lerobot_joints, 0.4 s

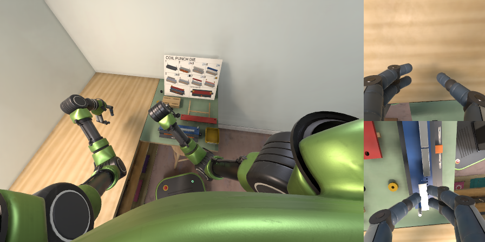R joints -36 11 113 -31 -98 -136, 480 0 114, -3 2 -100, -94 34 3, 8, tips 0 -14 145, 12 12 147, -12 12 147. L joints 21 20 101 30 -93 138, 591 357 126, 0 0 -100, 87 -50 0, 40, tips 0 29 145, 12 -28 147, -12 -29 146. Torso joints 601. Base. Head -12 60. Camera 98 -12 790, 49 -11 -87, -21 -98 0
{"right_j1.pos": -35.5, "right_j2.pos": 10.9, "right_j3.pos": 112.8, "right_j4.pos": -30.8, "right_j5.pos": -98.0, "right_j6.pos": -136.1, "right_grip.pos": 7, "right_thumb_x.pos": 0.0, "right_thumb_y.pos": -13.6, "right_thumb_z.pos": 145.1, "right_index_x.pos": 11.5, "right_index_y.pos": 11.6, "right_index_z.pos": 147.2, "right_middle_x.pos": -11.5, "right_middle_y.pos": 12.0, "right_middle_z.pos": 146.7, "left_j1.pos": 20.9, "left_j2.pos": 20.4, "left_j3.pos": 100.9, "left_j4.pos": 29.9, "left_j5.pos": -92.9, "left_j6.pos": 138.3, "left_grip.pos": 32, "left_thumb_x.pos": 0.0, "left_thumb_y.pos": 29.0, "left_thumb_z.pos": 145.2, "left_index_x.pos": 11.5, "left_index_y.pos": -28.1, "left_index_z.pos": 146.8, "left_middle_x.pos": -11.5, "left_middle_y.pos": -28.5, "left_middle_z.pos": 146.5, "t1.pos": 601.0, "forward.pos": 0.0, "left.pos": 0.0, "turn_left.pos": 0.0, "pan.pos": -12.1, "tilt.pos": 60.0}

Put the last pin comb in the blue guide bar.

{"right_j1.pos": -36.0, "right_j2.pos": 10.3, "right_j3.pos": 113.4, "right_j4.pos": -30.6, "right_j5.pos": -98.8, "right_j6.pos": -135.7, "right_grip.pos": 0, "right_thumb_x.pos": 0.0, "right_thumb_y.pos": -4.6, "right_thumb_z.pos": 141.9, "right_index_x.pos": 11.5, "right_index_y.pos": 3.2, "right_index_z.pos": 143.2, "right_middle_x.pos": -11.5, "right_middle_y.pos": 5.2, "right_middle_z.pos": 143.7, "left_j1.pos": 20.8, "left_j2.pos": 20.4, "left_j3.pos": 100.9, "left_j4.pos": 29.9, "left_j5.pos": -92.8, "left_j6.pos": 138.3, "left_grip.pos": 32, "left_thumb_x.pos": 0.0, "left_thumb_y.pos": 29.0, "left_thumb_z.pos": 145.2, "left_index_x.pos": 11.5, "left_index_y.pos": -28.1, "left_index_z.pos": 146.7, "left_middle_x.pos": -11.5, "left_middle_y.pos": -28.3, "left_middle_z.pos": 146.4, "t1.pos": 601.0, "forward.pos": 0.0, "left.pos": 0.1, "turn_left.pos": 0.0, "pan.pos": -12.0, "tilt.pos": 60.0}
